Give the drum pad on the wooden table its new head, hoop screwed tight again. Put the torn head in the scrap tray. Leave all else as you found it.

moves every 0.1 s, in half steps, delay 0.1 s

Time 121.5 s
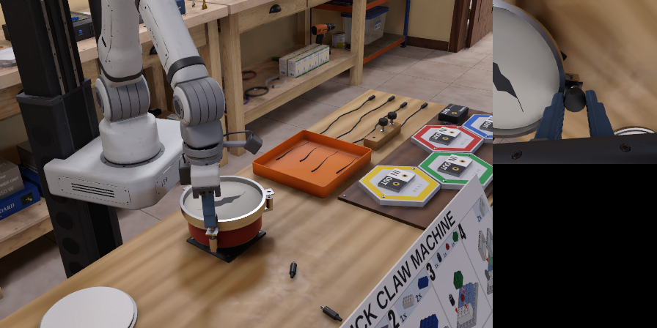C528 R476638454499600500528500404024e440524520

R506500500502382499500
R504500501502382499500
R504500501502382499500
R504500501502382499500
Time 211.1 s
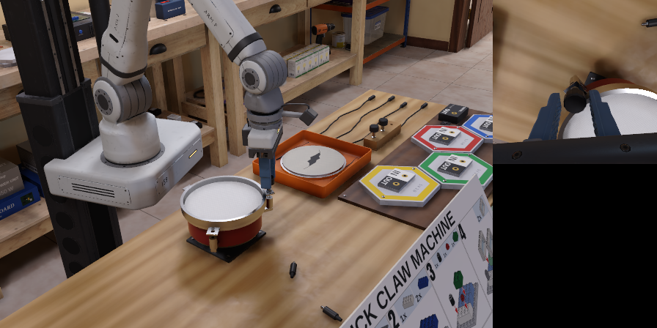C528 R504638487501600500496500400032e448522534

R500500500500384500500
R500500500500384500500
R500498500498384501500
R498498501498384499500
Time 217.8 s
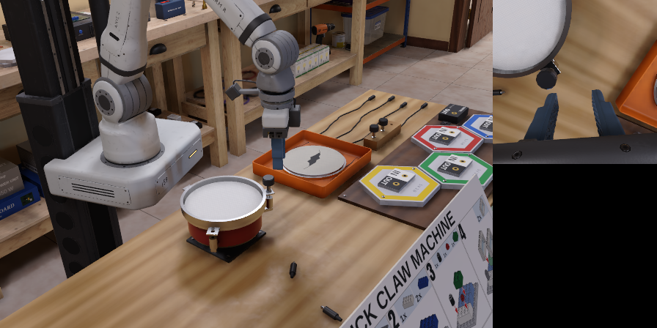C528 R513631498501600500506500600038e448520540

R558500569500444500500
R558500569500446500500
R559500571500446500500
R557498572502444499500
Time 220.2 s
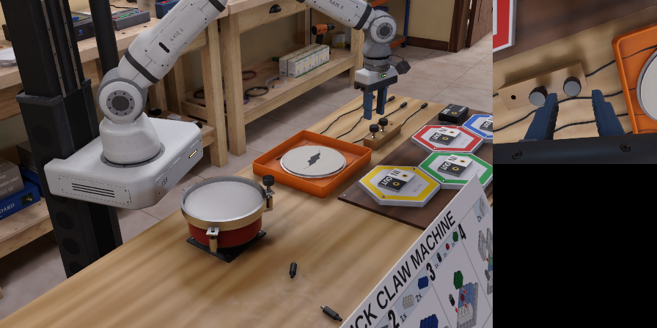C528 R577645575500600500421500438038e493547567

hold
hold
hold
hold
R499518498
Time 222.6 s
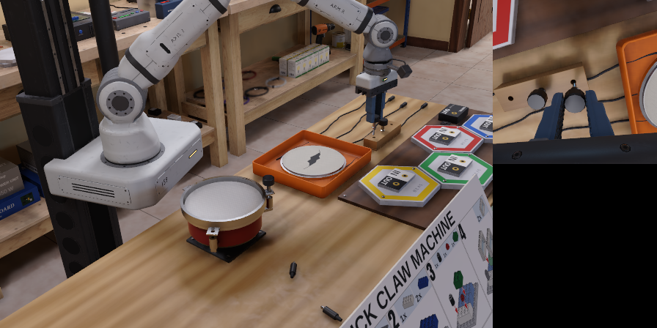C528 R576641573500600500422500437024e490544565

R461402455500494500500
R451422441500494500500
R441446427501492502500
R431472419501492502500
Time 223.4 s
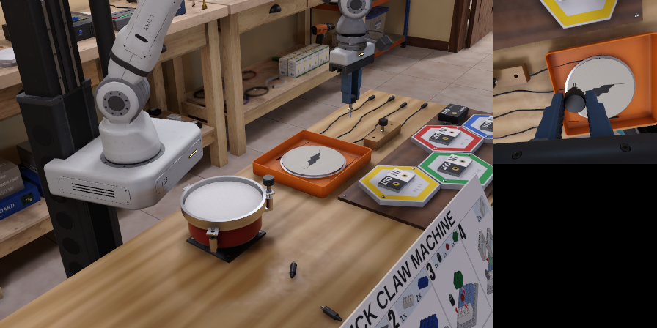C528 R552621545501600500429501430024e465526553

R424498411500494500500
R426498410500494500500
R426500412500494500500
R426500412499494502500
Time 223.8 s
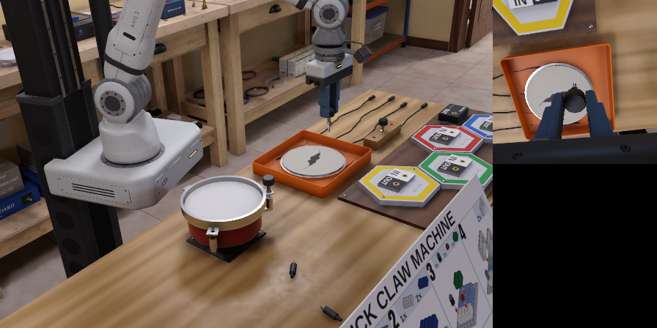C528 R537621526501600500432501427024e455521548

R424500411499494502500
R426498410498494501500
R426500410500494500500
R426500412498494501500
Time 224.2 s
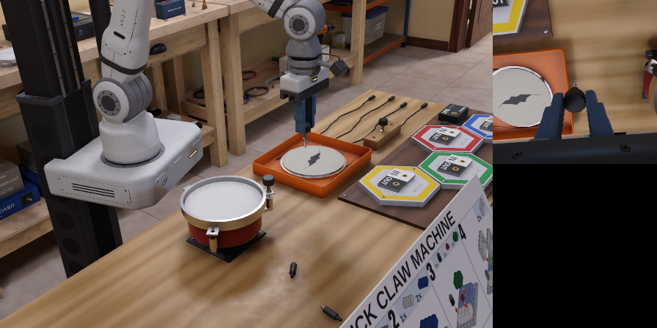C528 R522621508501600500435501424024e447519544

R426500412499494502500
R426498412499494502500
R426500410500494500500
R426500410500494500500
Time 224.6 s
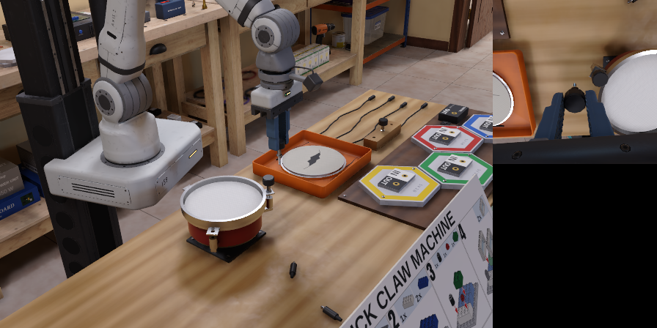C528 R506621490500600500438500421024e441518540

R426500410498494501500
R426500410498494501500
R426500410498494501500
R426504412499494502500
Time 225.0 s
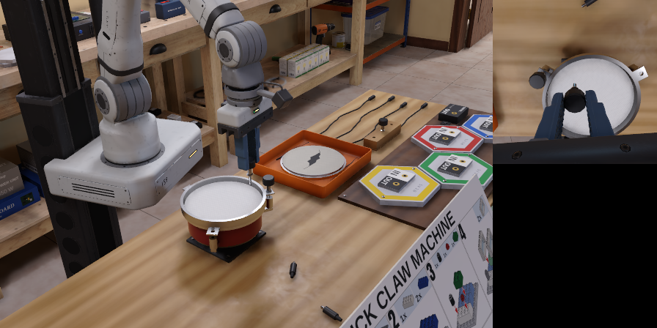C528 R491621472501600500442501419024e438519534

R431512415499494502500
R444534432500494500500
R463548454500494500500
R482538478
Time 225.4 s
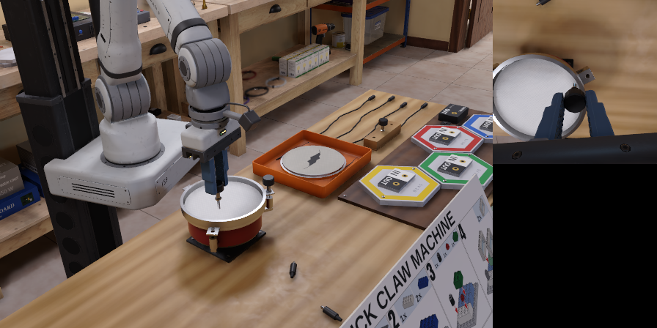C528 R477626456501600501446501416024e438522525

hold
hold
hold
hold
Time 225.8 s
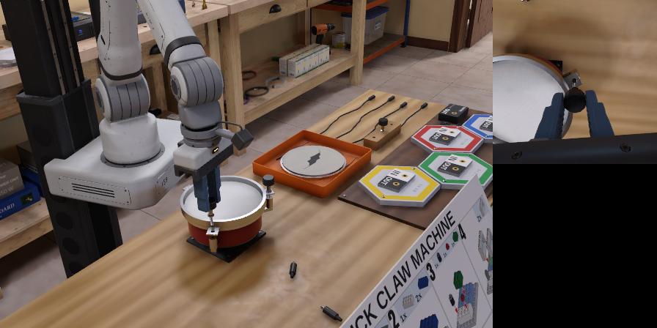C528 R476629454500600500446500416024e438522524

hold
R500508500
R500518500
R500524500
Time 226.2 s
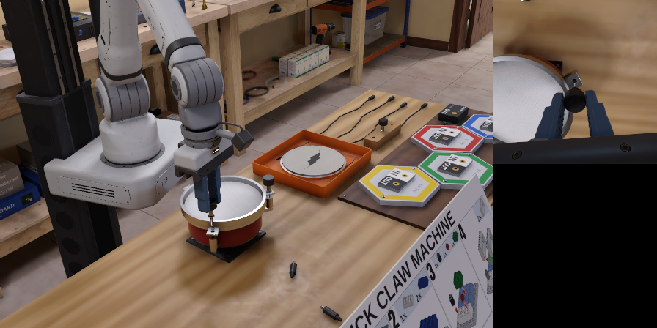C528 R476631454500600500446500416024e438523523

R501522502
hold
R500504500
hold
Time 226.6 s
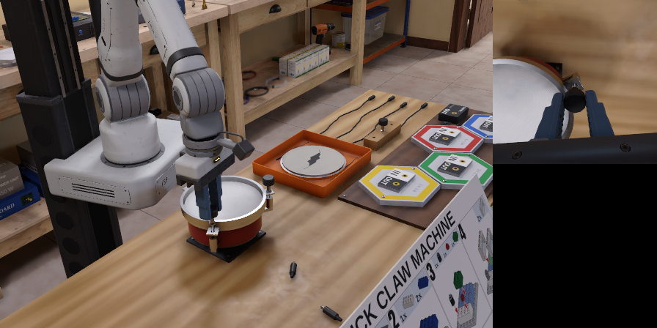C528 R476634454500600500446500416024e439523522

R500500500
hold
R498506501
R498514501
R498518501
R500518500
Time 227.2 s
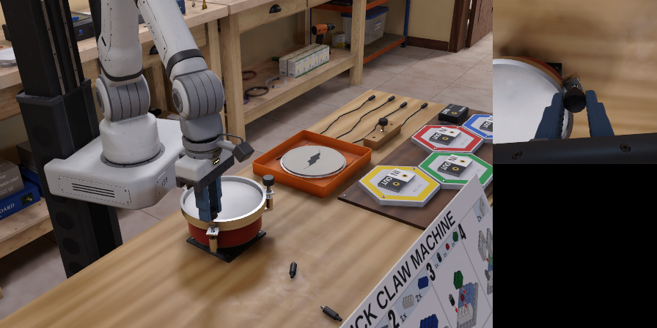C528 R476636454500600500446500416024e440524521

hold
R500504500
hold
hold
R500502500500542500500
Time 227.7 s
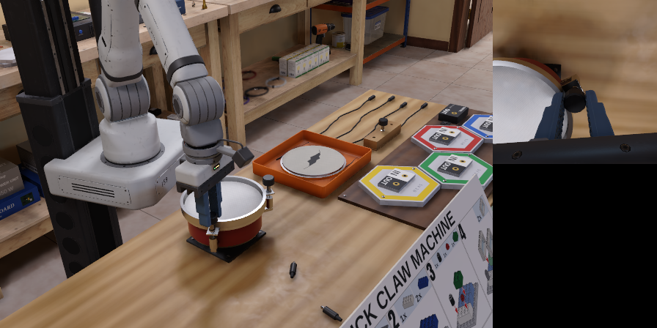C528 R476637454500600500446500416024e440524520

R500502500500584500500
R500502500500606500500
R500502500500608500500
R500502500500610500500
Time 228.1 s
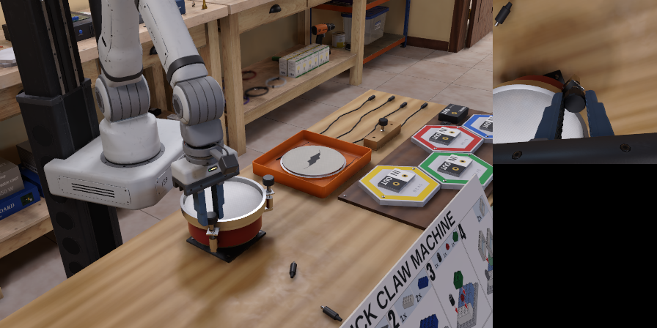C528 R476637454500600500410500457024e440524520

R500502500500610500500
R500502500500608500500
R500502500500608500500
R500502500500608500500
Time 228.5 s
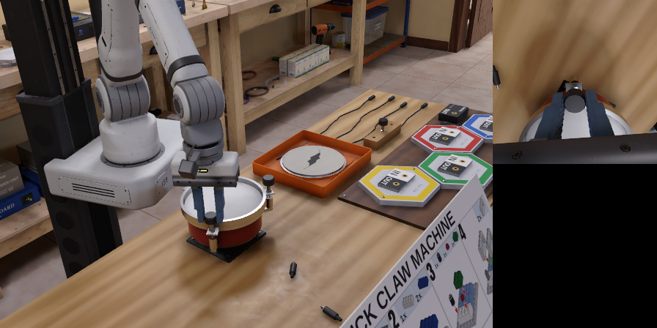C528 R476637454500600500405500531024e440524520

R500502500500610500500
R500502500500610500500
R500502500500608500500
R498502501500608500500
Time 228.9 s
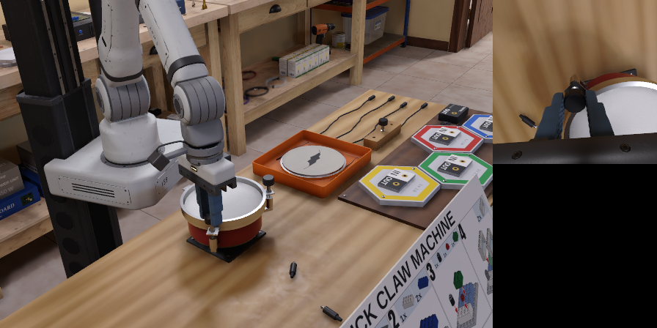C528 R476637454500600500453500588024e440524520

R498502501499610498500
R498502501499610498500
R498502501500608500500
R498502501500608500500
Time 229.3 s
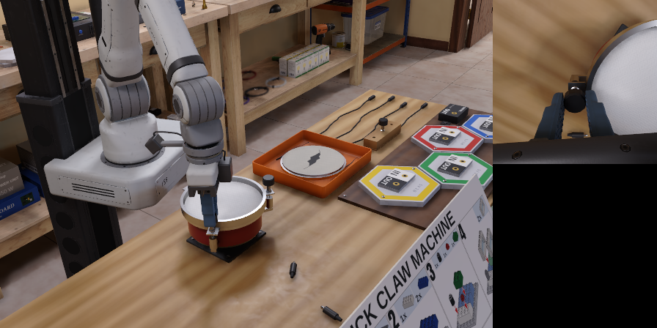C528 R476637454501600499527500596024e440524520

R498502501500602500510
R498502501502568499508
hold
hold
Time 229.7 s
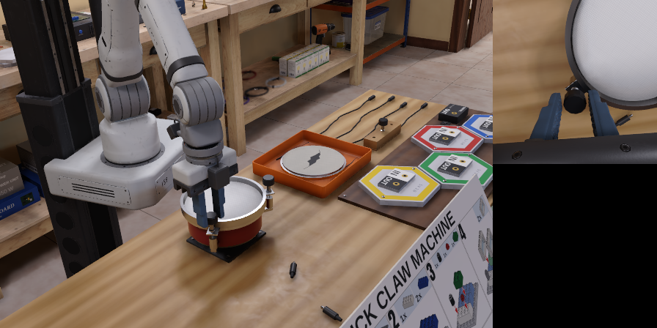C528 R476638454501600500575499566032e440524520

R500498500498492501500
R500498500498454501500
R501500502500412500500
R500500500500388500500
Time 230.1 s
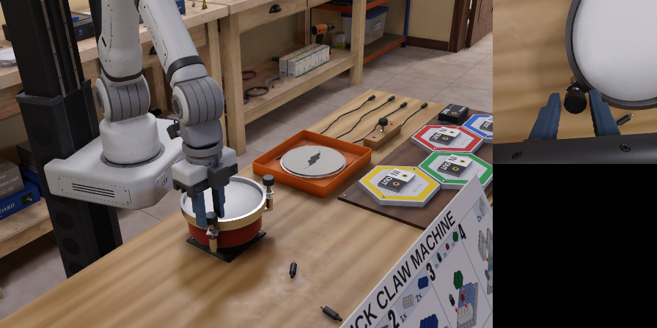C528 R476638454501600499560500580032e440524520

R500500500500382500500
R500500500500382500500
R500500500500382500500
R500500500500382500500
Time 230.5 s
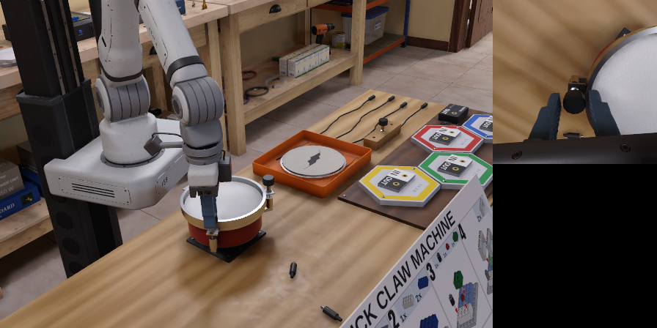C528 R476638454501600500482500598032e440524520

R500498500500382500500
R500500500500382500500
R500500500498382501500
R500500500498382501500
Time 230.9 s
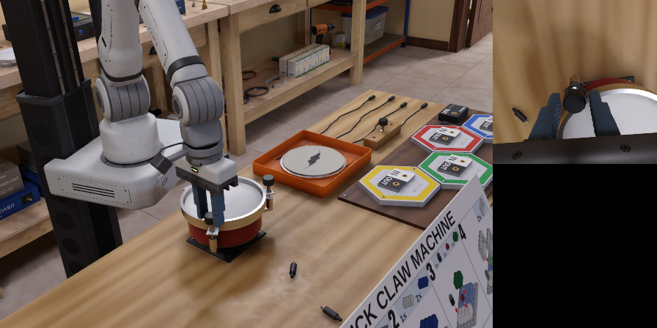C528 R476638454501600500415501552032e440524520

R500498500500382500500
R500500500500382500500
R500500500500382500500
R500500500500382500500
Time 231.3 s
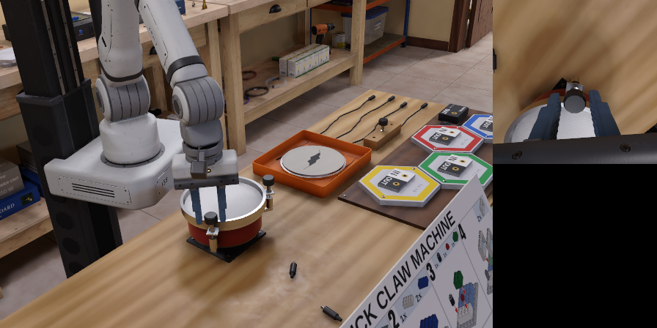C528 R476638454501600500404501472032e440524520

R500500500500382500500
R500500500498382501500
R500500500498382501500
R500500500500382500500
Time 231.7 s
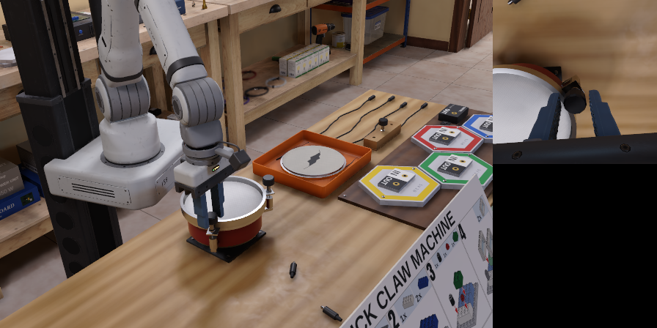C528 R476638454501600499457500410032e440524520

R500500500501382502500
R500498500498382501500
R500498500498382501500
R498500501500384500500
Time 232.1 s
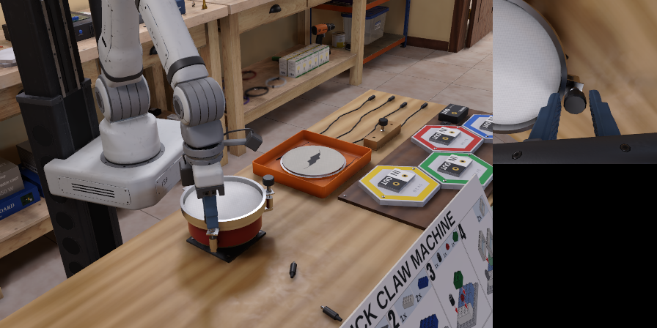C528 R476638454501600499538499407032e440524520

R500502500500384500500
R500500500500382500500
R500500500500382500500
R500500500500382500500
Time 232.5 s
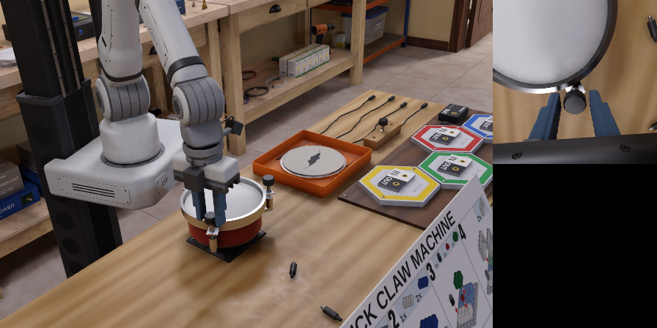C528 R476638454500600500594499466032e440524520

R500500500500390500500
R500498500500428500500
hold
hold
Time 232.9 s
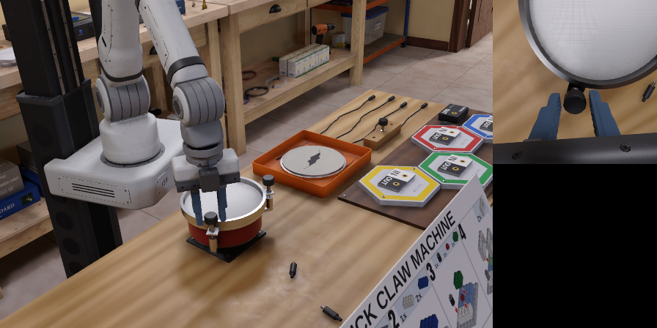C528 R476638454500600500596500527032e440524520

R500500500500500500468
hold
hold
hold
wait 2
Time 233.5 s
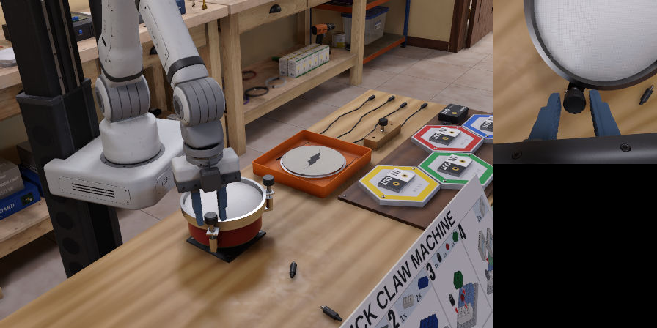C528 R476638454500600500596500528026e440524520

hold
hold
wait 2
R500500500500546500500
R500500500500592500500
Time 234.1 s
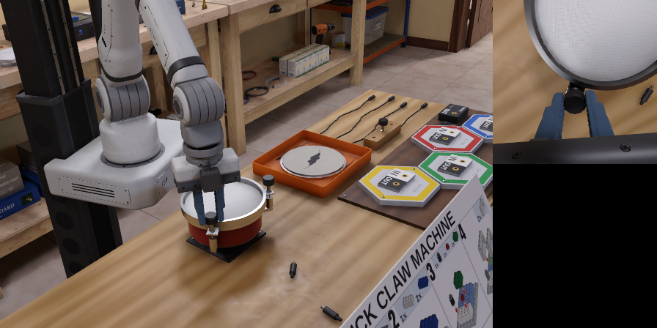C528 R476638454500600500597500526023e440524520

R500500500500616500500
R500500500500618500500
R500500500500618500500
R500500500500618500500
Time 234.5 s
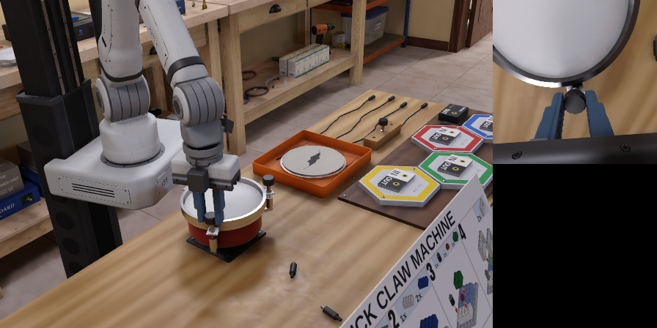C528 R476638454501600500585500448023e440524520

R500500500500618500500
R500500500500618500500
R500498500500618500500
R500498500500618500500
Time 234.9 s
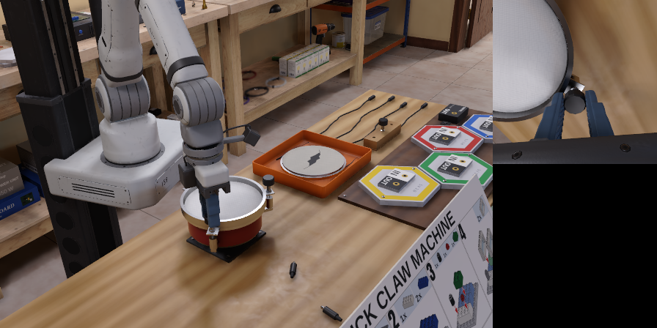C528 R476638454500600500519500402023e440524520

R500498500500618500500
R500498500500618500500
R500498500500618500500
R500498500500618500500
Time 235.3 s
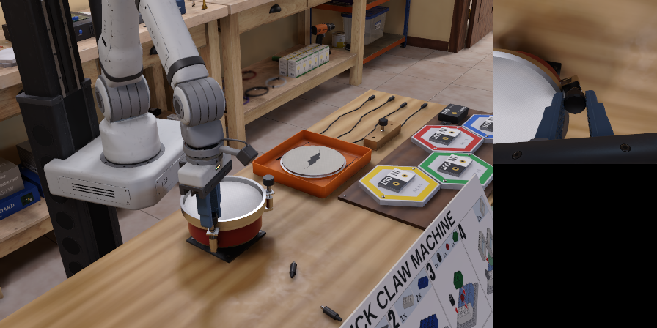C528 R476638454500600500440500420023e440524520

R500498500499618498500
R500498500499618498500
R500498500500618500500
R500498500502618499500
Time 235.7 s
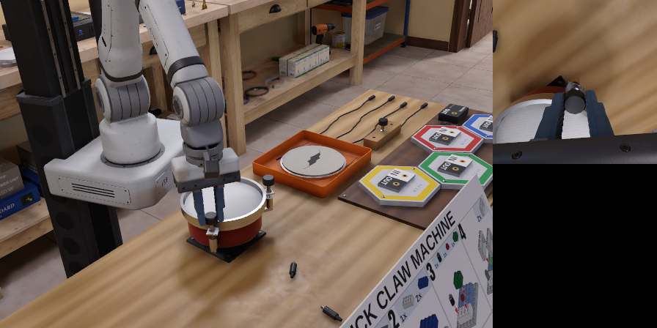C528 R476638454500600499400500491023e440524520

R500498500499618498500
R500498500500618500500
R500498500500618500500
R500498500499618498500
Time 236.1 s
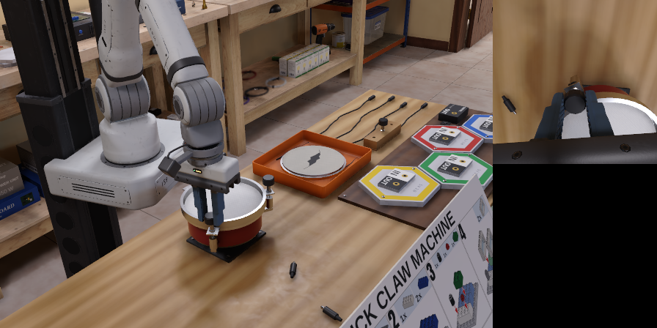C528 R476638454500600500427500568023e440524520

R500498500499618498500
R500498500500618500500
R500498500500618500500
R500498500499618498500
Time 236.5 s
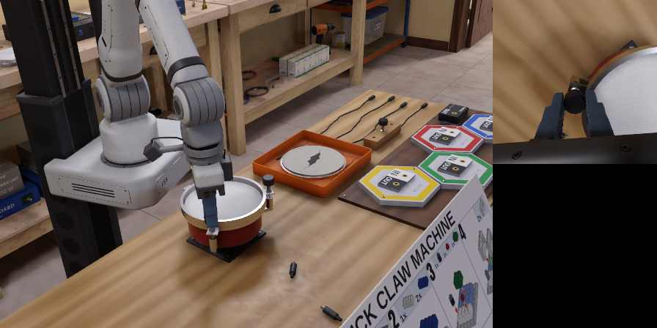C528 R476638454500600500501500600023e440524520

R500498500499618498500
R500498500500610500510
R500498500500572500509
R500498500500530500500
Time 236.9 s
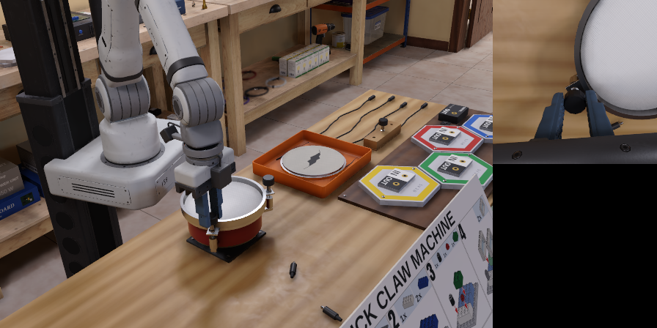C528 R476638454500600500572500570027e440524520

hold
R500500500500492500500
R500500500500452500500
R501500502500410500500
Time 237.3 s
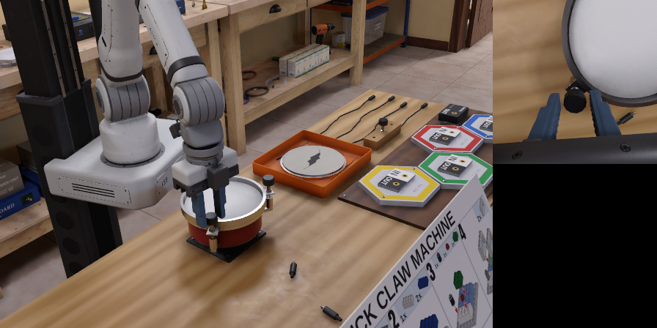C528 R476638454500600500572500569032e440524520

R500500500500388500500
R500500500500384500500
R498500501500382500500
R500500500500382500500
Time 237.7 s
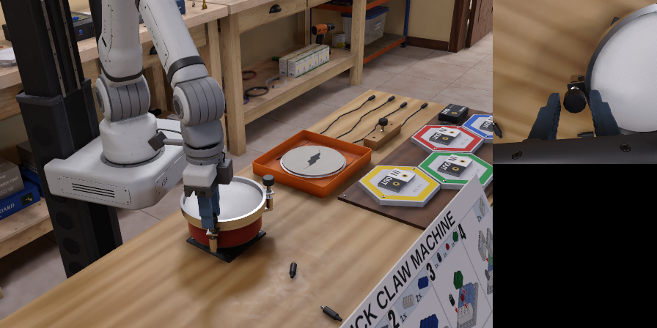C528 R476638454500600500503500600032e440524520

R500498500500382500500
R500500500500382500500
R500500500500382500500
R500500500500382500500
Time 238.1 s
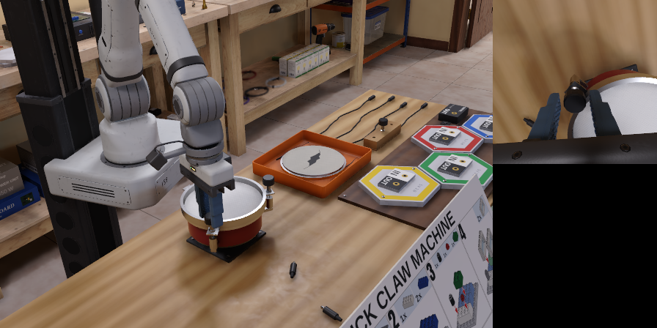C528 R476638454500600500428500569032e440524520

R500500500500382500500
R500500500500382500500
R500500500500382500500
R500498500500382500500
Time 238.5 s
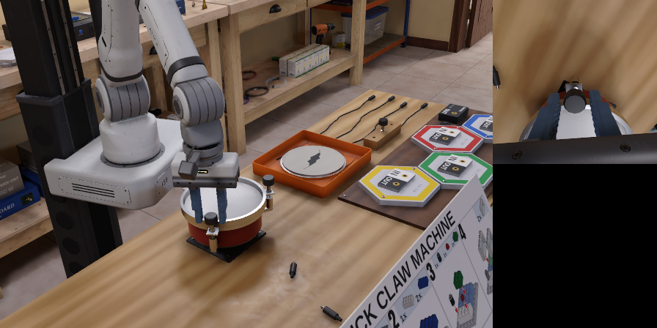C528 R476638454500600500400500492032e440524520

R498498501500382500500
R498498501498382501500
R500500500498382501500
R500500500500382500500
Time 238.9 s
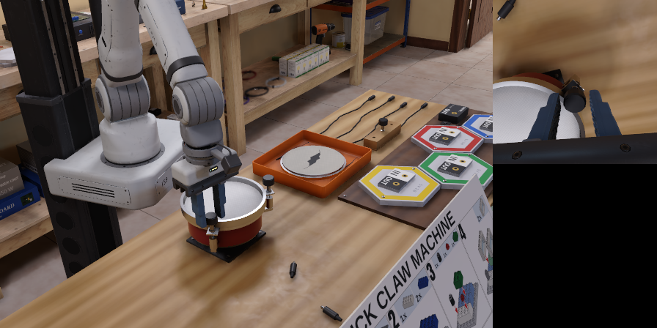C528 R476638454500600499439500421032e440524521

R500500500500382500500
R500500500500382500500
R500500500500382500500
R500500500500382500500
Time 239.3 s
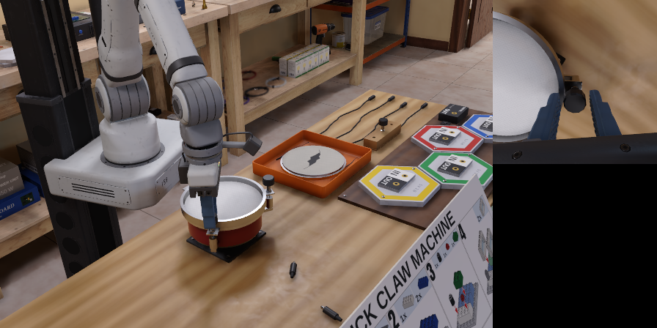C528 R476638454501600500518500402032e440524520

R500500500500382500500
R500500500498382501500
R500500500498384501500
R500500500500384500500
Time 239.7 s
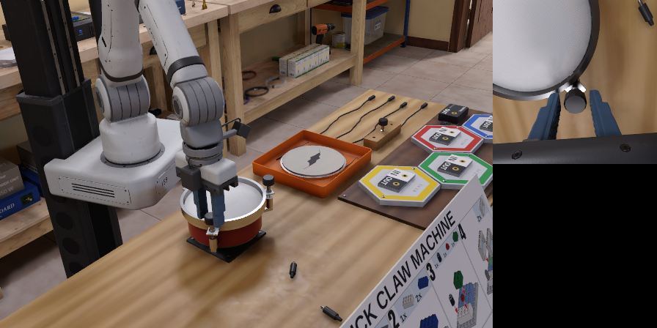C528 R476638454500600500585500447032e440524520

R500498500500382500500
R500500500500390500500
R500500500500428500500
R500500500500470500500
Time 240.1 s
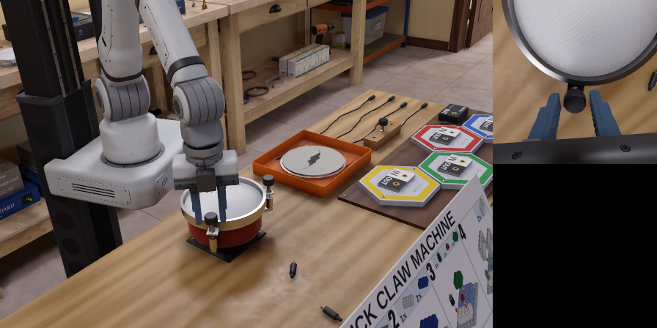C528 R476638454500600500597500522032e440524520

hold
R500498500500500500468
R500500500500502500500
R500500500
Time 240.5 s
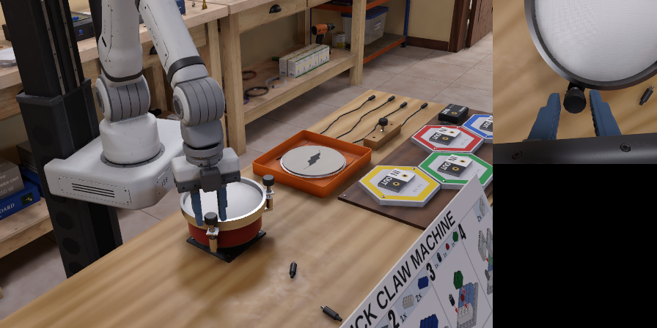C528 R476638454500600500596500528032e440524520

hold
hold
hold
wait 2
R500500500500546500500
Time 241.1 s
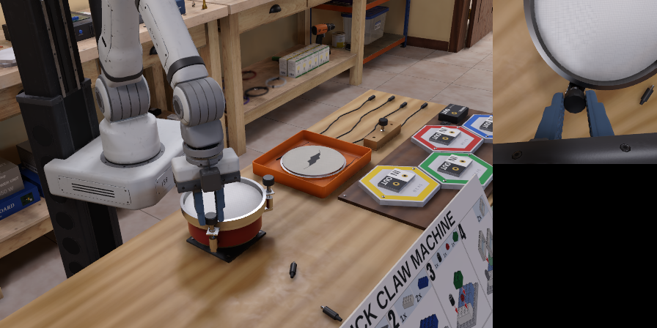C528 R476638454500600500596500528024e440524520

R500500500500592500500
R500500500500616500500
R500500500500618500500
R501500502500618500500
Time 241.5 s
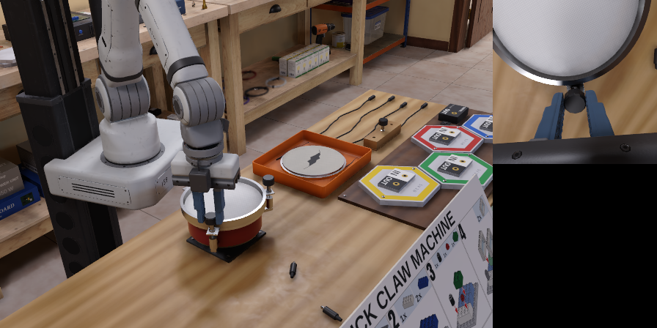C528 R476638454500600500590500457024e440524520

R501500502500618500500
R500500500500618500500
R500500500500618500500
R500500500500618500500
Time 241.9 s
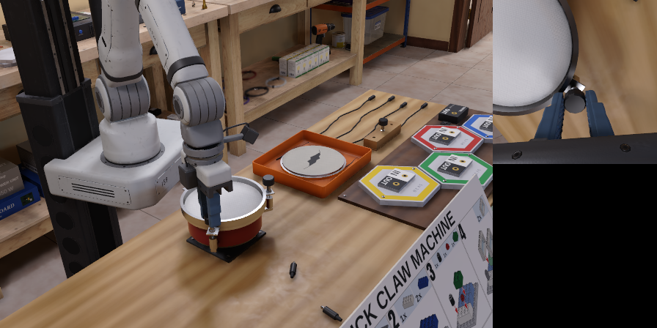C528 R476638454500600500529500404024e440524520

R500500500499618498500
R500500500499618498500
R500500500500618500500
R500500500500618500500
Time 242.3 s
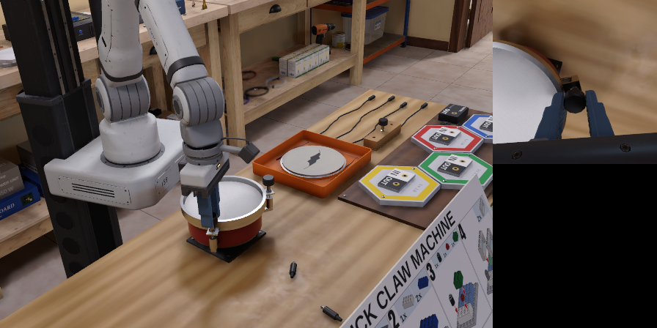C528 R476638454500600500448500414024e440524520

R500500500500618500500
R500500500500618500500
R500500500499618498500
R500500500499618498500
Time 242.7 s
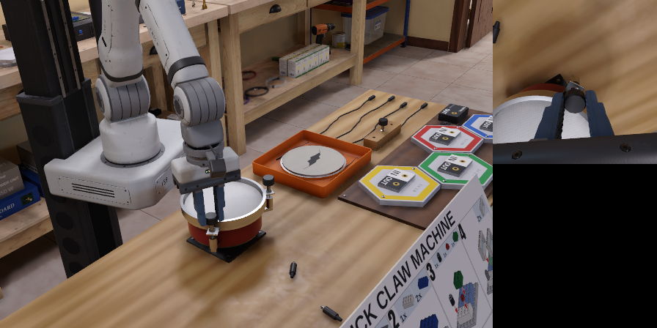C528 R476638454500600499402500481024e440524520

R500500500502618499500
R500500500502618499500
R500500500499618498500
R500500500499618498500
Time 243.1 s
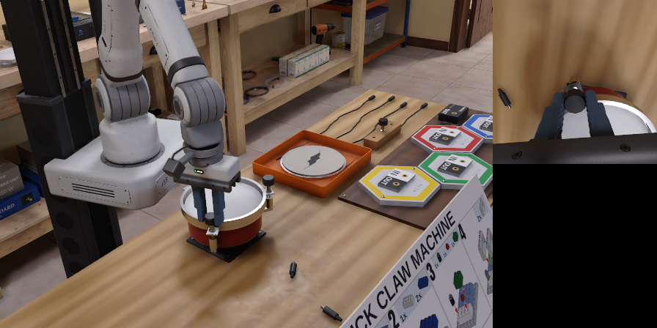C528 R476638454500600500420500560024e440524520

R500500500500618500500
R500500500500618500500
R500500500500618500500
R500500500499618498500
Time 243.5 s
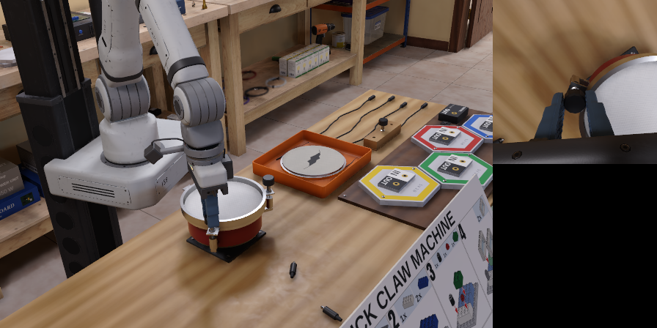C528 R476638454500600500491500600024e440524520

R500500500500618500500
R500500500500618500500
R500500500500610500510
R500500500500572500508
